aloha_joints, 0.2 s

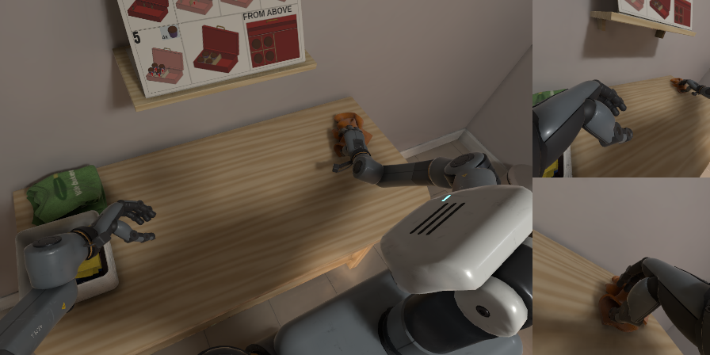R joints 44 64 -100 61 -35 -42 160, 651 -503 805, 52 -24 -82, 73 -37 57, 43, tips 17 17 124, 26 76 125, 6 77 125, -15 77 121. L joints 68 100 -105 115 4 23 124, 493 226 1014, -16 -69 -71, -97 23 0, 35, tips 16 -21 124, 26 -73 125, 6 -73 125, -15 -73 121. Torso joints 707. Base. Camera 66 227 1757, 48 -34 -81, -46 -88 10
[1.195, 1.753, -1.839, 2.015, 0.078, 0.408, 2.167, 0.37, 0.016, -0.021, 0.124, 0.026, -0.073, 0.125, 0.006, -0.073, 0.125, -0.015, -0.073, 0.121, 0.776, 1.113, -1.742, 1.061, -0.618, -0.734, 2.786, 0.45, 0.017, 0.017, 0.124, 0.026, 0.076, 0.125, 0.006, 0.077, 0.125, -0.015, 0.077, 0.121, 0.707, 0.000, 0.000, 0.000]

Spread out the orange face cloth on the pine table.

[1.196, 1.752, -1.839, 2.015, 0.078, 0.408, 2.168, 0.37, 0.016, -0.021, 0.124, 0.026, -0.072, 0.125, 0.006, -0.073, 0.125, -0.015, -0.074, 0.121, 0.779, 1.094, -1.738, 1.020, -0.624, -0.712, 2.796, 0.46, 0.017, 0.017, 0.124, 0.026, 0.076, 0.125, 0.006, 0.076, 0.125, -0.015, 0.076, 0.121, 0.707, 0.000, 0.000, 0.000]
